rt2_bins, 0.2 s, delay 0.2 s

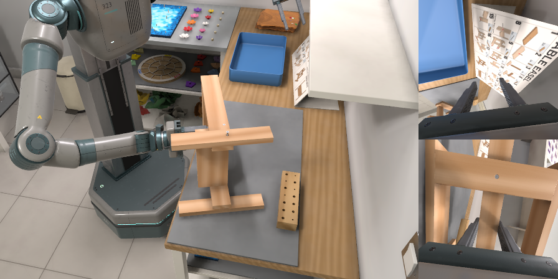R 589 -15 958, 65 76 0, -4 4 100, 50. L 424 687 1042, 66 -29 -69, 64 71 30, 66. Base. Camera 1178 -664 1818, -49 51 -71, 73 68 -1

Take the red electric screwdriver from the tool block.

0 128 128 128 128 128 128 176 118 166 127 118 138 166 123 128 128 128
